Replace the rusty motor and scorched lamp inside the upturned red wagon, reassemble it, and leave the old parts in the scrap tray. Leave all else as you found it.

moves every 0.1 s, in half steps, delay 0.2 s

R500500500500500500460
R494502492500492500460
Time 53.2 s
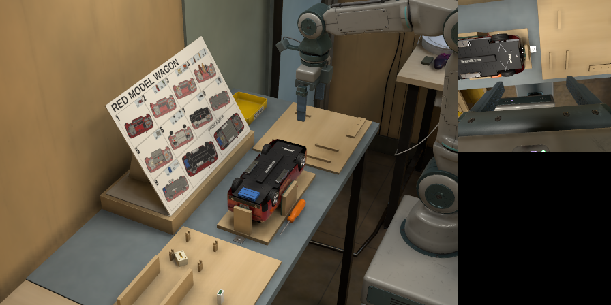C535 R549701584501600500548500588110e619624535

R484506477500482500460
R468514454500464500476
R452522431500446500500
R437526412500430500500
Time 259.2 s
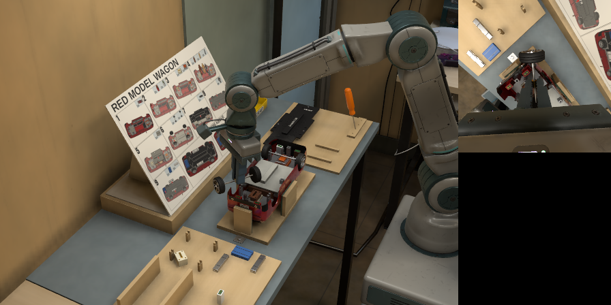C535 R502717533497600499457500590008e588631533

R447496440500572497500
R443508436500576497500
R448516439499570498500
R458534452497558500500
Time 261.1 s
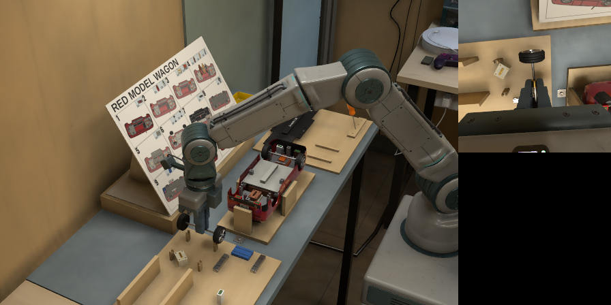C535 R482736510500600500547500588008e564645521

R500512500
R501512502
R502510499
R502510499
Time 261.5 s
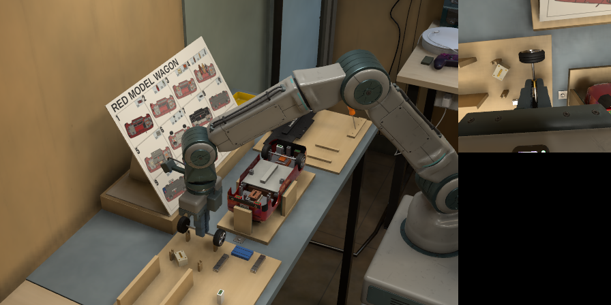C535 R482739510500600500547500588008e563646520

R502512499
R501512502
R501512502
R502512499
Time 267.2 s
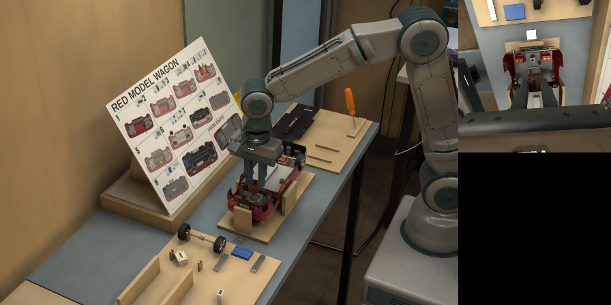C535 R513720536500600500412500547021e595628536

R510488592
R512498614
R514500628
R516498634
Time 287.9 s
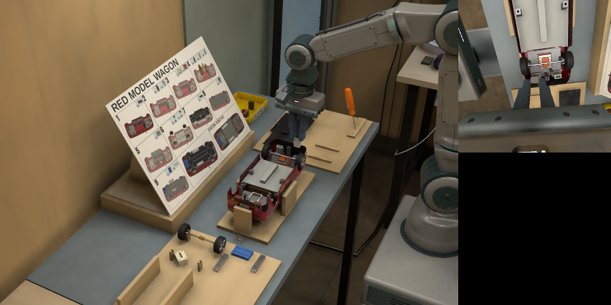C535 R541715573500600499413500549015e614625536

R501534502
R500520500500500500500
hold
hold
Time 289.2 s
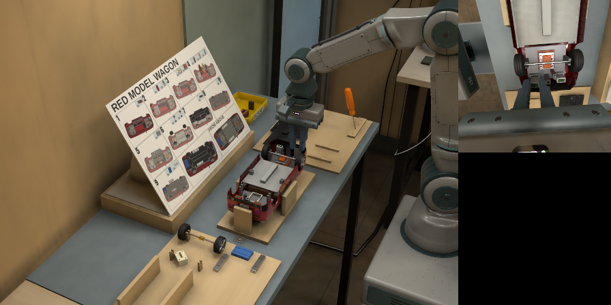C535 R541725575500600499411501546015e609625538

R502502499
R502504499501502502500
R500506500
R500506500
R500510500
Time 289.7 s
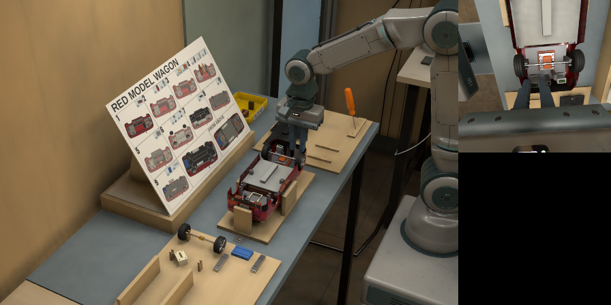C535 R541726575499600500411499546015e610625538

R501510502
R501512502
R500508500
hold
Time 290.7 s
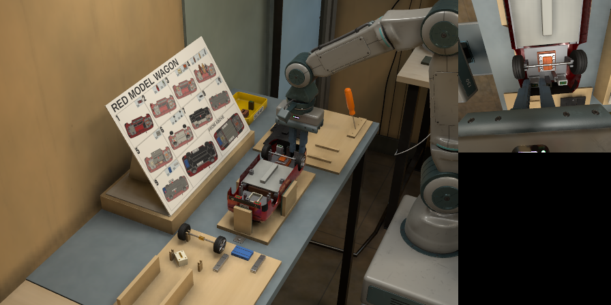C535 R541727575500600500411500546015e609625538

R500500500500500500503
hold
R500492500
R500482500
R499468498
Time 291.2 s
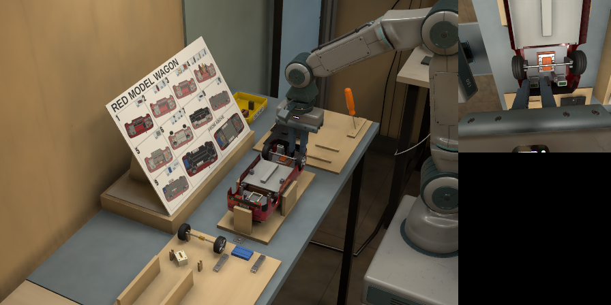C535 R541727575500600500411500546018e609625538

R495462494500498500512
R481472477500492500500
R462488456502486499500
R439498431502478499500
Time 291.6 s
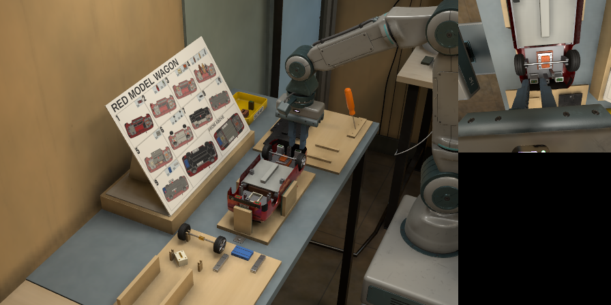C535 R540722574499600500411499546020e611625537

R422500414499472498500
R412502401499468498500
R409502397500466500500
R409500394498466501500
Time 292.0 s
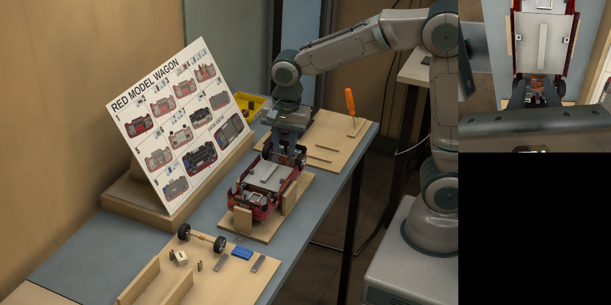C535 R527720559501600500404500529030e602626536

R409500394498466501500
R407502395500466500500
R407506395500466500500
R409516397498468501500
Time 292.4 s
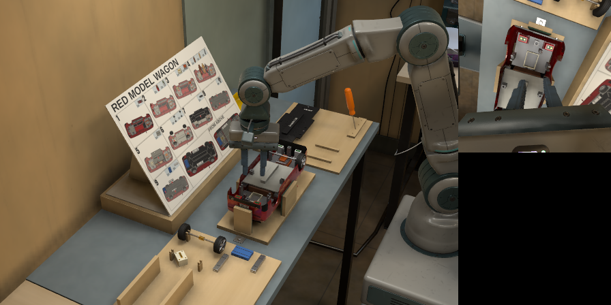C535 R510720539501600500400501508030e591629534

R411528397498468501500e413548465
R414544400500468500500
R416556403501470502500
R426562418500474503500
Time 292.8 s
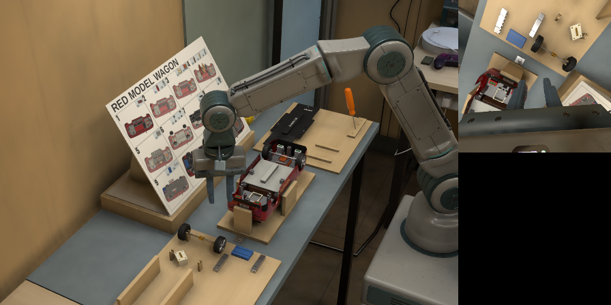C535 R488724514501600500402501481030e568641526

R439558431498478501500
R459548456498484501500
R477538478
R492522493500498503500
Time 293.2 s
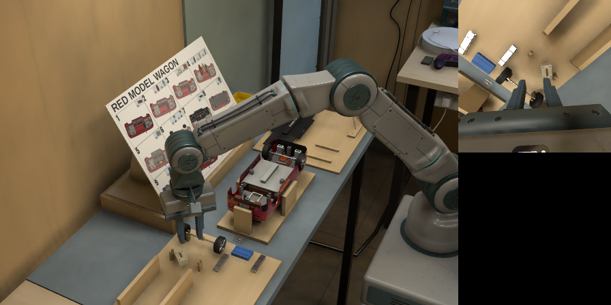C535 R474737498501600500407501463030e554655520

hold
hold
R501498502500500500500
hold
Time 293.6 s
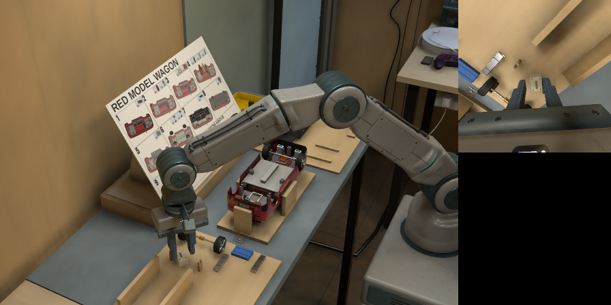C535 R472741496500600500408500461030e553656519

R500498500
R497494500500506500500
R495490497500512500500
R496492498500510500500
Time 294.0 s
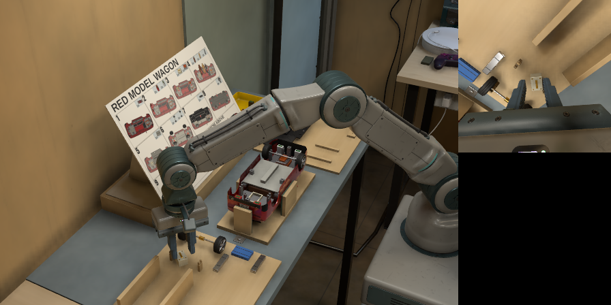C535 R472740496501600500407501463030e553656519

R499496498
hold
hold
R500506503
R500512503500500503500
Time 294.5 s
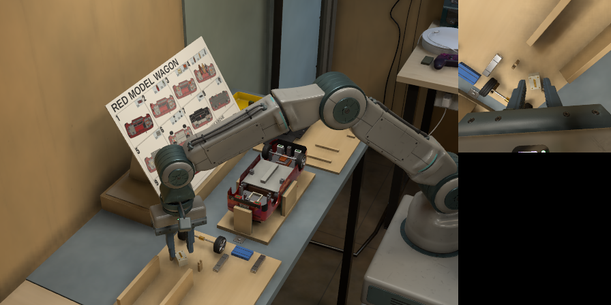C535 R471739495501600500406501467030e552657519

R500518503
R500516500
R500516500
R500514500
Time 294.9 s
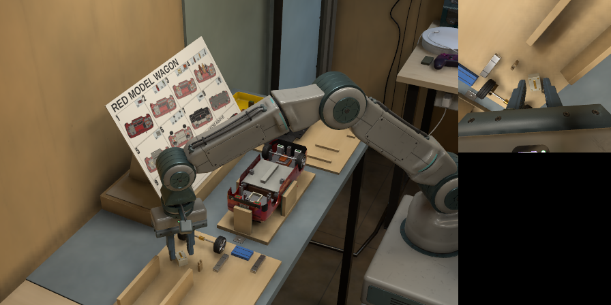C535 R471742496499600500406499467030e552657519

R500510500
hold
hold
R500498500500500500470
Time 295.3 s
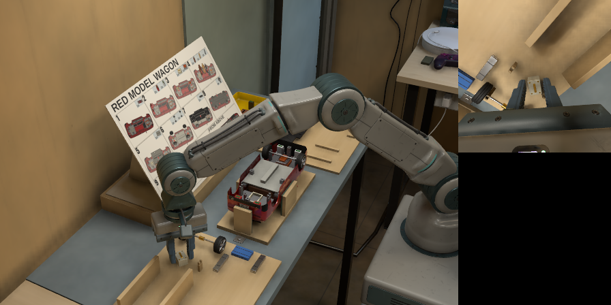C535 R471745496499600500406499467030e552657519

hold
hold
hold
R501500502
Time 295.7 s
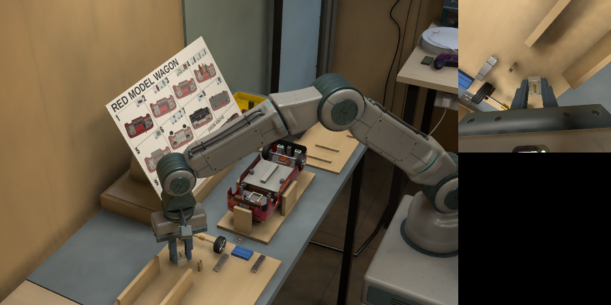C535 R471744496499600500406499467021e552657519

hold
hold
hold
R500486500
R500470500
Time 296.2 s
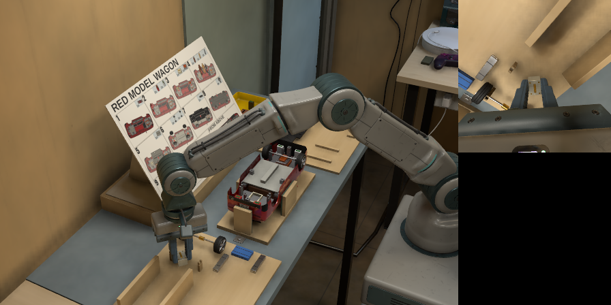C535 R471744496499600500406499467021e552657519

R503452503
R509442508500504500500
R527438524500516500500
R547442542499528498500
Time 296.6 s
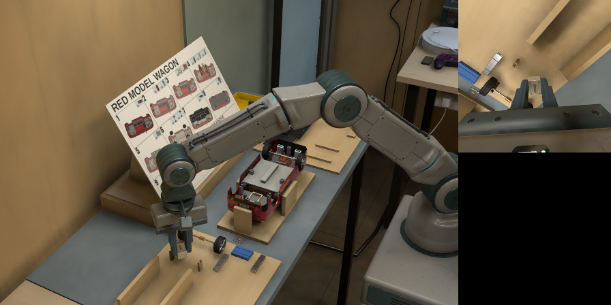C535 R471736497499600500405499468021e554654520

R566442560499538498500
R578440571499544498500
R586442577500548500500e592436521
R591452584500552497500e592444518
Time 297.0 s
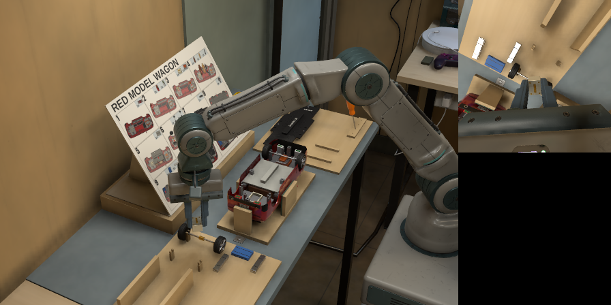C535 R484723508499600500400499493021e568642525

R592470582500554497500
R589486582500552497500
R575500568499542498500
R557514552499532498500
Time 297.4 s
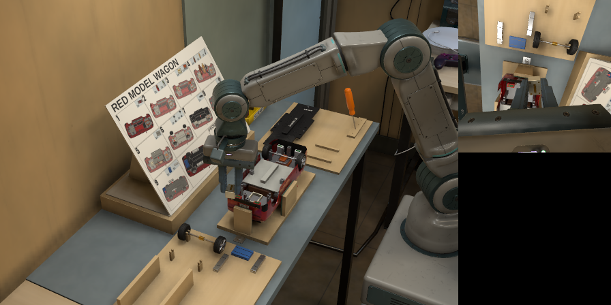C535 R503716525500600500405500530021e587631529

R535528531502520499500
R517538515502510499500
R504538505
R500534503
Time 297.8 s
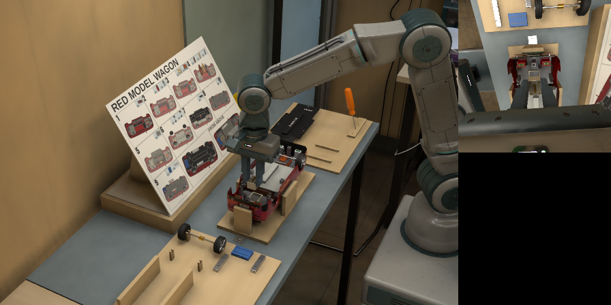C535 R512721532500600500411500546021e593629531

R501520502
hold
hold
hold
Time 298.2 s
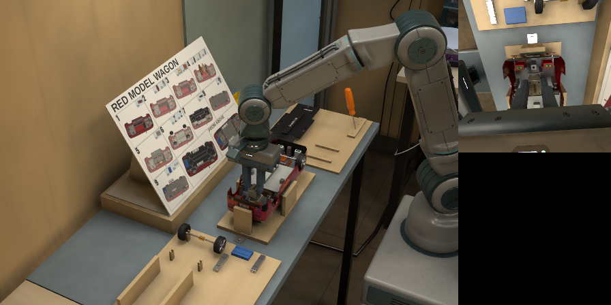C535 R512726533501600500411500546021e591629531

R498504501500502500500
R498508501501504502500
R498510501
R500508500
hold
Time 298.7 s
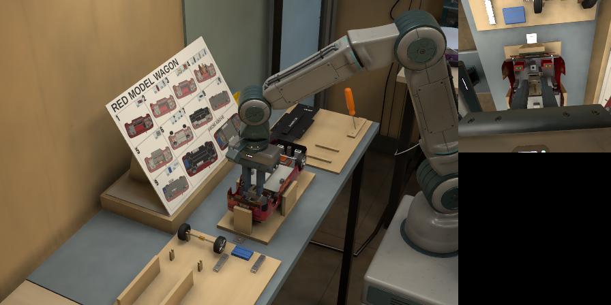C535 R512727533500600500412500547021e591630531

hold
hold
R500502500
R500506500497502500500
R500508500
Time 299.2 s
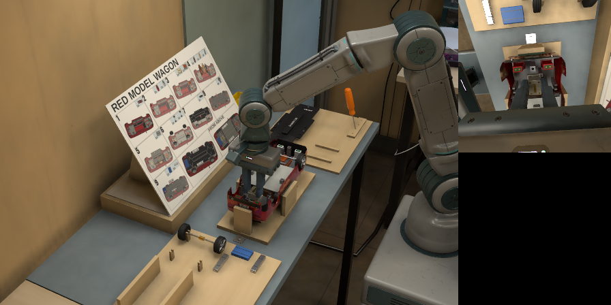C535 R512728533500600501412500547021e591630531

R501506502
R500508500
R500514500
R500518500
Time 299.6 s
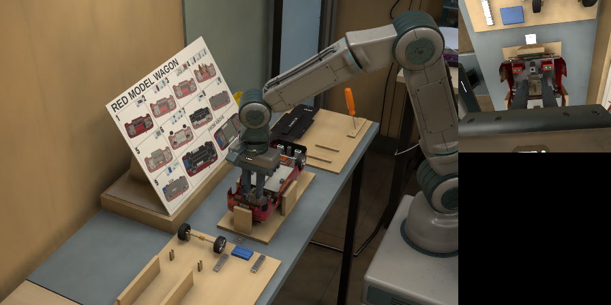C535 R512729533500600499412500548021e590630531

R500500500
hold
hold
hold
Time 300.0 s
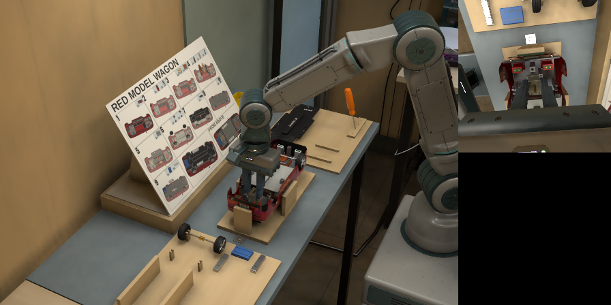C535 R512729533500600499412500548021e590630531

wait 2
R501496502
R501490502
R501486502
R500488500502500499500
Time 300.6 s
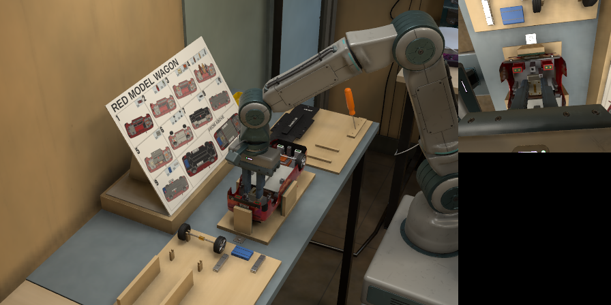C535 R512728533500600499412500548021e590630531

R500494500
hold
hold
R500502500501498502500
